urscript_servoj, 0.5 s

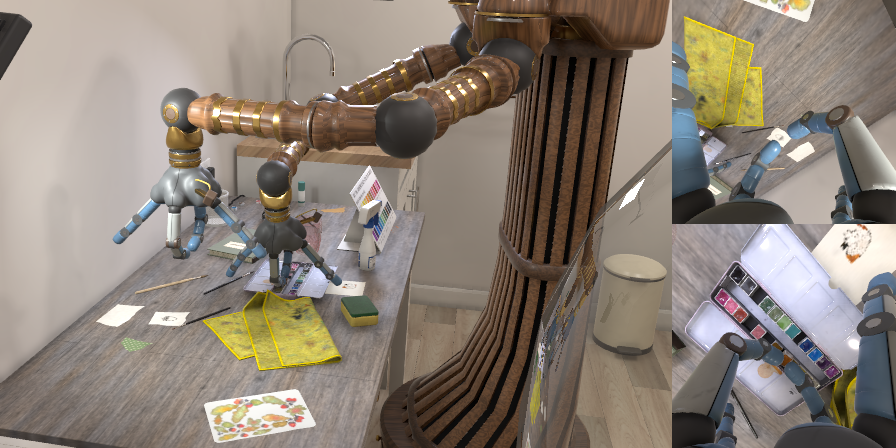R joints -1 65 -94 78 67 -92 1, 569 155 19, -6 -18 -98, 16 97 -19, 9, tips 0 -14 163, 137 0 165, 0 14 164, -137 0 164. L joints 63 82 -90 85 82 -89 -77, 723 500 219, 0 -1 -100, 17 99 0, 20, tips 0 20 163, 146 0 157, 0 -20 163, -146 0 157. Torso joints 345. Base. Camera 417 1830 749, 1 -95 -33, -100 -2 3
servoj([-0.0169, 1.1285, -1.6383, 1.3546, 1.1773, -1.6030, 0.0174]) # right
rq_move(243) # right
set_thumb([0.000, -0.014, 0.163]) # right
set_index([0.137, 0.000, 0.165]) # right
set_middle([0.000, 0.014, 0.164]) # right
set_ring([-0.137, 0.000, 0.164]) # right
servoj([1.0958, 1.4357, -1.5623, 1.4867, 1.4348, -1.5607, -1.3484]) # left
rq_move(228) # left
set_thumb([0.000, 0.020, 0.163]) # left
set_index([0.146, 0.000, 0.157]) # left
set_middle([0.000, -0.020, 0.163]) # left
set_ring([-0.146, 0.000, 0.157]) # left
set_torso([0.345])
set_base([0.000, 0.000, 0.0000])

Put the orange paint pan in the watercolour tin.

servoj([0.0168, 1.1183, -1.6338, 1.3827, 1.1623, -1.5704, 0.0078]) # right
rq_move(255) # right
set_thumb([0.000, -0.013, 0.161]) # right
set_index([0.140, 0.000, 0.162]) # right
set_middle([0.000, 0.012, 0.162]) # right
set_ring([-0.137, 0.000, 0.165]) # right
set_base([0.000, 0.000, -0.0003])
